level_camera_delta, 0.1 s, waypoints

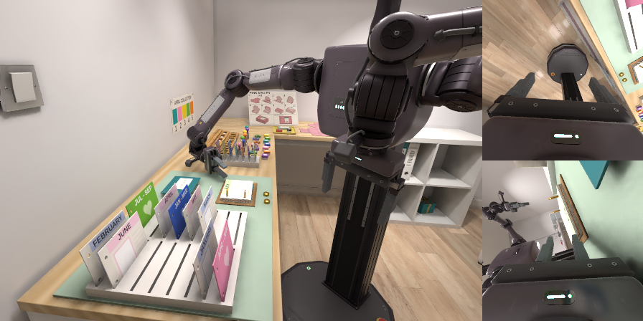R -61 406 921, 62 19 -76, 1 97 25, 36. L 227 244 422, 6 98 17, -61 -10 78, 110. Base. Camera 465, 1 36 93, 100 -3 0

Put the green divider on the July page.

R487489484500499510484 L500500500500500500500 B500500500
